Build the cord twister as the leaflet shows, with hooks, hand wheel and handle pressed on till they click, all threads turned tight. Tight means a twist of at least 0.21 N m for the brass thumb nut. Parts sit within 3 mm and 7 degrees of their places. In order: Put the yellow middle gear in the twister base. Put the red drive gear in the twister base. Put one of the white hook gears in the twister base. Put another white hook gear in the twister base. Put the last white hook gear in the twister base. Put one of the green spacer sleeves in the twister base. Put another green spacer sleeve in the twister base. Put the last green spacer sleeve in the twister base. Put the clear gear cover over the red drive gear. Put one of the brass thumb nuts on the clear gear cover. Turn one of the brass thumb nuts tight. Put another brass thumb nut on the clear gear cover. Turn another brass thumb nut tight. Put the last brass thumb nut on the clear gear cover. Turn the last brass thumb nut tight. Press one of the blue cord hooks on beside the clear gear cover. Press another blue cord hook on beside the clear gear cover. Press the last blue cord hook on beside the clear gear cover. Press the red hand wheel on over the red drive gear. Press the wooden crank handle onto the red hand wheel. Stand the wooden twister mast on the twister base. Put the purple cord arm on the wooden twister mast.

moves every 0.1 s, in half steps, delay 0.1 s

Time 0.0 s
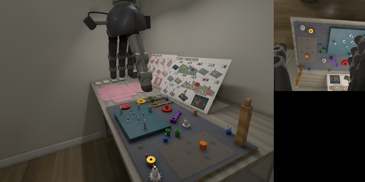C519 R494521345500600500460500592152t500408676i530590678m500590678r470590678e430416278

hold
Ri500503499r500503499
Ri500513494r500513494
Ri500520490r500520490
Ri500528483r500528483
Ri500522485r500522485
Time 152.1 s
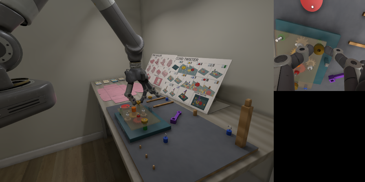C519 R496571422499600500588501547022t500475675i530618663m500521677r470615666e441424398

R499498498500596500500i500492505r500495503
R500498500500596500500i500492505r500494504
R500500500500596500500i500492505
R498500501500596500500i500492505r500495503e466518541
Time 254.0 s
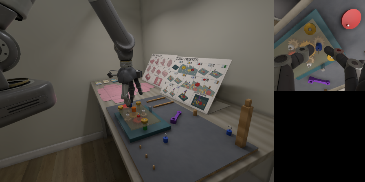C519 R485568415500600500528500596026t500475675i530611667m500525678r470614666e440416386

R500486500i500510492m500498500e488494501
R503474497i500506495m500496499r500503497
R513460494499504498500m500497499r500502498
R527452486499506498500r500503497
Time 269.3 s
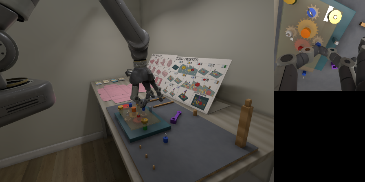C519 R502567403501600501575498566000t500488674i530603673m500506675r470595676e446419386

R495526497t500529483m500457470r500499500
R495518497t500525487m500462476
R497510497t500523488m500465479
R497504497t500517492i500504498m500474486
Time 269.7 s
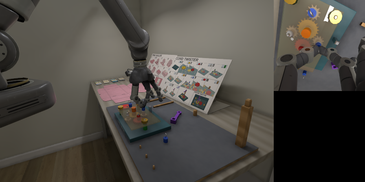C519 R502567402501600501575499567000t500488674i530603673m500506676r470594676e445419386

R498502499t500506498i500501499m500490496
Rt500499500i500499500m500500499
Rt500498499i500499501m500501499
Rt500497499i500496502m500502499
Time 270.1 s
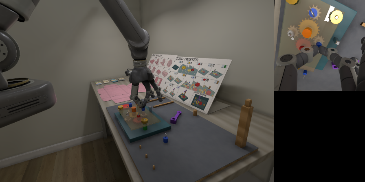C519 R502567402500600500575500567000t500486675i530603673m500508676r470594676e445418386

Rt500496500m500503500
Rt500487501i500511493m500515502r500514493
Ri500516489m500519502r500517491
Rt500493501i500518487m500520503r500521488
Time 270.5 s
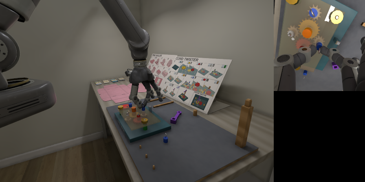C519 R502567402500600500575500567012t500479675i530607671m500515676r470601673e445419386

Ri500513490m500508502r500518488
R500498500i500509492m500500501r500513490
R500488500i500505495m500496500
R501474498500502500500r500504496
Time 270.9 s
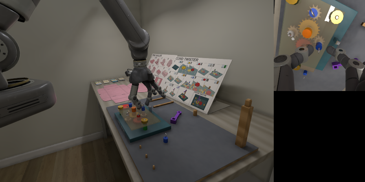C519 R502567402500600500575500567029t500474675i530622659m500527678r470622660e445419386

R506462486500504500500i500502498
R511458472500508500500
R521472452500514500500
R529492435501518502500i500501500
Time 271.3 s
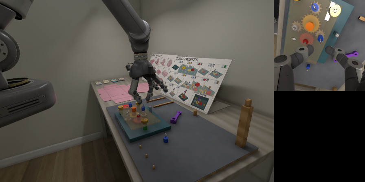C519 R504559398500600500578499563027t500474675i530624657m500524678r470624657e441415382

R537516420501522502500t500499501
R541534411498526501500
R540542407498526501500e551530489
R538544410500526500500e554532484
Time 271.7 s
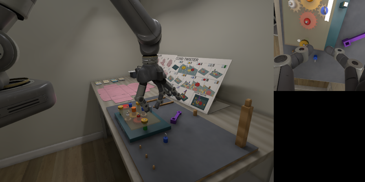C519 R512563380499600500588501548028t500473676i530625657m500524678r470625657e448417378

R535540419499524498500
R530534433499520498500
R521524452499514498500
R514516469499508498500
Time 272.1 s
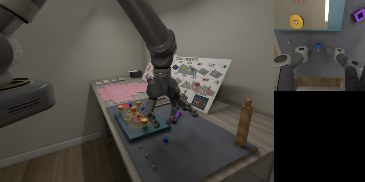C519 R520571363499600500595501533028t500473676i530625657m500524678r470625657e459424374

R506508486
hold
R500498500500500500500
hold
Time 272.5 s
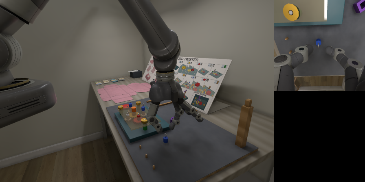C519 R521573360500600500595500530028t500473676i530625657m500524678r470625657e462425372

R500500500
R498502501
R498512501
R499524498
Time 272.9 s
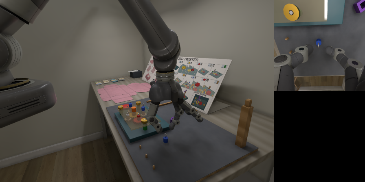C519 R521573360500600500595500530028t500473676i530625657m500524678r470625657e462425372

R499536496
R499544496t500505500m500495500
R499538498t500506500
R500528500t500506500m500495500
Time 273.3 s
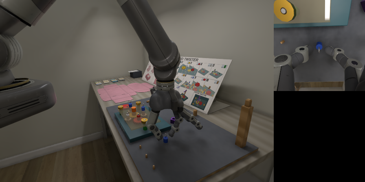C519 R520582360499600500595501530024t500475676i530625657m500522678r470625657e466430372

R500514500t500506500m500494500
Rt500503500m500498500
R498500501t500504498i500499501m500494498r500498502
Rt500507497i500496504m500491496r500494505
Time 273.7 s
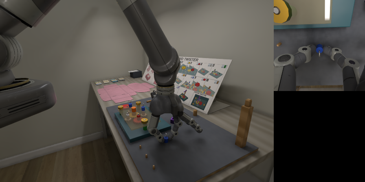C519 R521584360500600500595500530015t500480677i530625657m500518679r470624657e469432372

Rt500508497i500491507m500488495r500493506
R500492500i500491507r500492506
R500484500i500492506r500492506
R499474502i500492506r500492506
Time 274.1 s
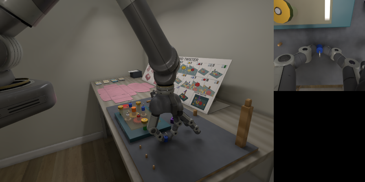C519 R520583360500600500595500530012t500482676i530616664m500517678r470617663e468431372

R497464503i500492505r500492505
R490448509i500492505r500492505
R479434521i500492505r500492505
R463432536i500492505r500492505
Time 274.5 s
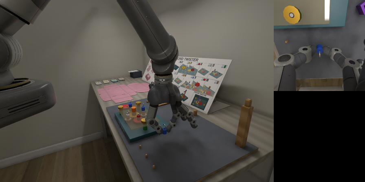C519 R519574361500600500595500530012t500482676i530607670m500517678r470607670e463426372

R448438549i500492504r500492504
R438452558i500496502r500493504
R434464565i500497501r500494503
R430476568i500497501
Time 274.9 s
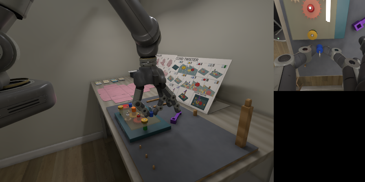C519 R507561372500600500595499530012t500482676i530599675m500517678r470598675e447415375

R426482569
R428488567
R433496563
R446514551
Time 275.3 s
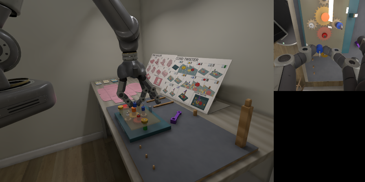C519 R491558387500600500595500530012t500482676i530596676m500517678r470595676e433410377

R461526536
R477530521
R492526509
R498516501
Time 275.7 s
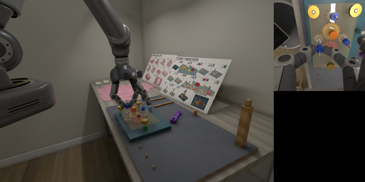C519 R483563394500600500595500530012t500482676i530596676m500517678r470595676e431410381

R500506500
hold
hold
R500506500
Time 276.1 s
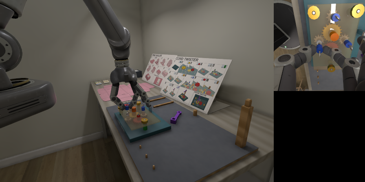C519 R483564394500600500595500530012t500482676i530596676m500517678r470595676e432411382

R498514499501500498500
R498518499
R498514501
R500512500
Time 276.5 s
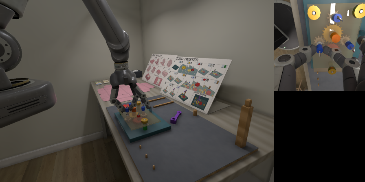C519 R483567394501600500595499530012t500482676i530596676m500517678r470595676e434412383

R500510500
R500510500
R500510500
hold
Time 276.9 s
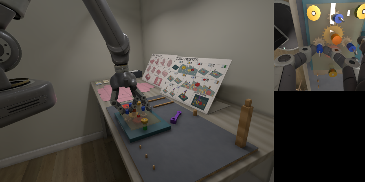C519 R483570394501600500595499530012t500482676i530596676m500517678r470595676e436413384

hold
hold
hold
Rt500510496i500502499m500483493r500502499
Rt500522490i500505497m500467483r500506497
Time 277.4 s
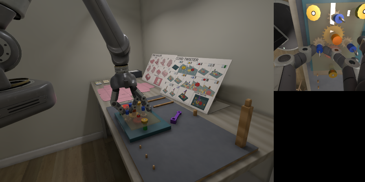C519 R483570394501600500595499530012t500482676i530596676m500517678r470595676e436414384

Rt500533481i500505498m500452468r500505497
Rt500536479i500501500m500449464r500501499
Ri500497501r500497501
R500502500i500495502m500448464
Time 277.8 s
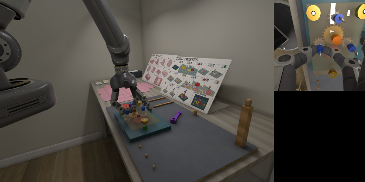C519 R483570394501600500595499530009t500484674i530600674m500516677r470599674e436414384

R500504500t500534481r500497502
R500506500
R500508500
R500510500
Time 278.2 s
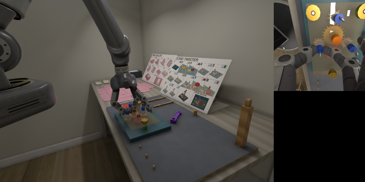C519 R483571394501600501595499530009t500484674i530596675m500516677r470596676e437414384

R498512501500500500500
R498516501
R500518500
R500520500
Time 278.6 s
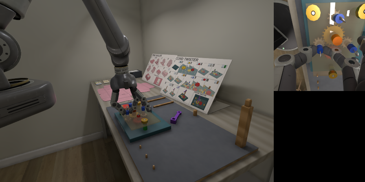C519 R483571394502600501595498530009t500484674i530596676m500516677r470595676e437414384

R498522501
R498524501
R500526500
R500528500
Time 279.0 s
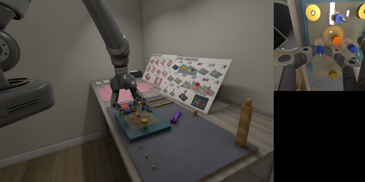C519 R483571394502600501595498530009t500484674i530596676m500516676r470595676e438414384

hold
R500524500
hold
hold
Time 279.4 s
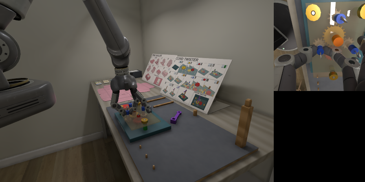C519 R483572394501600501595499530008t500485674i530596676m500517677r470595676e439415385

R500518500
R500512500
R500506500
R498500501t500526487m500458476r500499500
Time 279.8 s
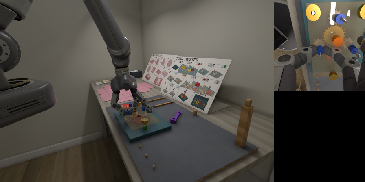C519 R483572394501600501595499530008t500485674i530596676m500516677r470595676e438415385

Rt500509496m500484494r500499500
Rt500500499m500501500r500501500
Rt500498500m500502500r500501500
R500502500t500498500m500502500
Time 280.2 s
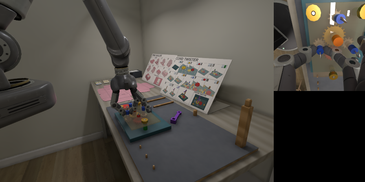C519 R483572394501600501595499530012t500483674i530596676m500518678r470596676e438415385

Rt500497500m500503500
Rt500494501i500514493m500504500r500514492
Rt500492501i500520488m500505500r500517490
Rt500491502i500519488r500516490
Rt500491502i500515489m500501501r500516489
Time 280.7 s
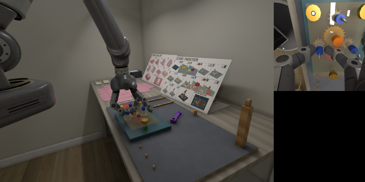C519 R483572394501600501595499530021t500479674i530607670m500523678r470606671e438415385

R500500500t500496501i500510493r500513490
R500494500500498500500t500500501i500507495
R500488500500496500500t500502500i500504497r500504497
R502482499500494500500
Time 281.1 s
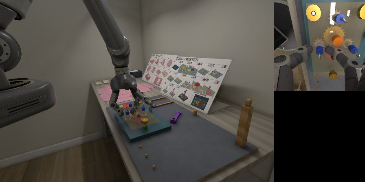C519 R483572394501600501595499531029t500472676i530623659m500524678r470621660e438414385

R502478499499494502500i500501499r500504496e485492498
R502480499499494502500e485492500
R502484499501494502500e491494496
R500492500e494496495
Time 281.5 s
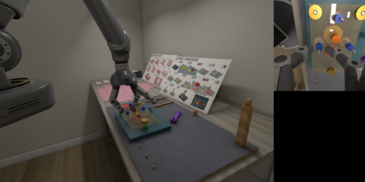C519 R483567394500600500594500535027t500473676i530624658m500524678r470624657e434412383

Ri500502498
R500500500
Rt500505500i500502498m500495500
Rt500506500m500494500
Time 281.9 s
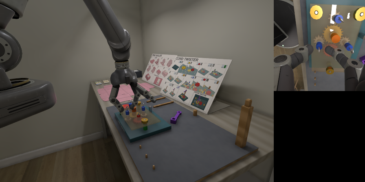C519 R483566394500600501593500537027t500473676i530623659m500524678r470625657e434412383

Ri500502498m500494500
Rt500506500m500494500
Rt500506500m500494500
Rt500506500m500494500
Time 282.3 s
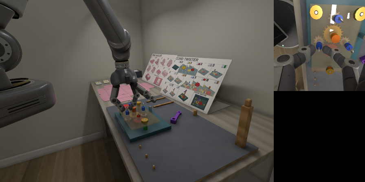C519 R483566394500600501593500537013t500480676i530622659m500516679r470625657e434412383

Rt500506500m500494500
Rt500506500m500494500
Rt500506500m500494500
R500502500t500503500m500498499
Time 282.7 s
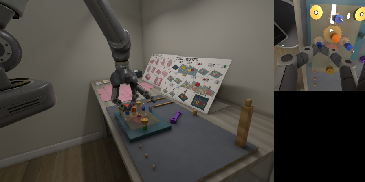C519 R483566394500600501593500537001t500486676i530622659m500510679r470625657e434412383

R500504500t500513493i500501499m500478488r500497503
R500506500t500526484i500497502m500459472r500493506
R500510500t500535476i500494505m500447457r500493506
R496512499t500533478i500492506r500492506
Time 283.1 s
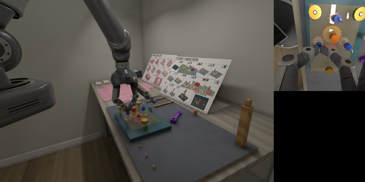C519 R484566395501600501593499537000t500490675i530618663m500510678r470621660e434412383

R493516498t500532479i500494504m500447457r500492506
R493520498t500531481i500496503m500447458r500492506
R493524498t500532480i500499500r500492505
R496528499i500501499r500492505
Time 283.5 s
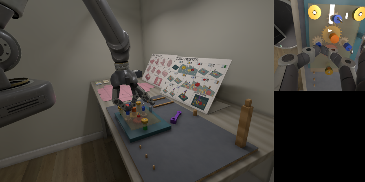C519 R484567395502600502593497536000t500491674i530607671m500510678r470611667e435412383

R496532499r500492505
Ri500495503r500492505
R495532497r500492504
hold
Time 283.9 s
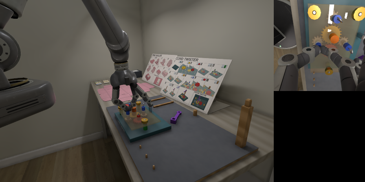C519 R484567395503600502593497536000t500491674i530606671m500510678r470602673e435412383

hold
Ri500498501r500496501
hold
R495526497
R495518497i500498501
R495510497
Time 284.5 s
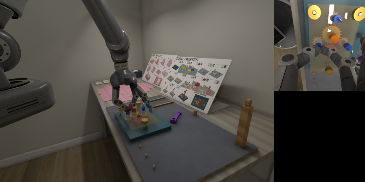C519 R484567395503600502593497536000t500491674i530601674m500510678r470594676e434412383

R495502497t500529482m500451464
R496500499t500514493i500500499m500475487
Rt500499500i500501499m500500499
Rt500498500m500501500
